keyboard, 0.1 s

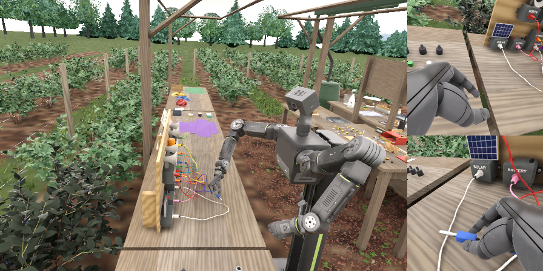R 125 861 1315, 32 66 -68, -93 10 -34, 3, tips 13 28 104, 14 49 106, 5 38 52, -8 36 47, -18 36 43. L 331 718 886, 1 66 75, 97 -18 14, 11, tips 13 -23 105, 13 -57 106, 5 -37 62, -9 -33 55, -18 -33 50. Base. Camera 1739, 2 35 94, 100 -5 0

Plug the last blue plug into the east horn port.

R> a2 r13 w5 k2 e3 l3 x3 thumb 0 2 -1 index 0 -2 -1
